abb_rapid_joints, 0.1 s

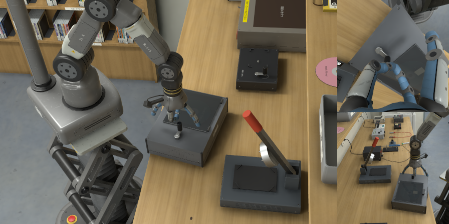R joints 51 25 122 0 33 -84, 221 -248 134, -1 1 -100, 84 54 0, 0, tips 0 -1 118, 78 0 121, 0 6 123, -78 0 121. Torso joints 288. Camera -391 -1260 1364, 35 61 -71, 82 -57 -9
MoveAbsJ [51.2,25.0,122.3,0.3,33.4,-84.1], vmax, fine, tool0;
g_MoveTo 0.0;
Set_thumb [0.0,-1.3,118.1];
Set_index [78.2,0.0,120.7];
Set_middle [0.0,5.5,122.7];
Set_ring [-78.4,0.0,120.5];
Set_torso [287.5];

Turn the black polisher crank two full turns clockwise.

MoveAbsJ [46.8,19.9,125.6,0.2,34.2,-79.6], vmax, fine, tool0;
g_MoveTo 51.4;
Set_thumb [0.0,-34.3,122.1];
Set_index [92.2,0.0,111.7];
Set_middle [0.0,35.5,123.7];
Set_ring [-93.4,0.0,111.5];
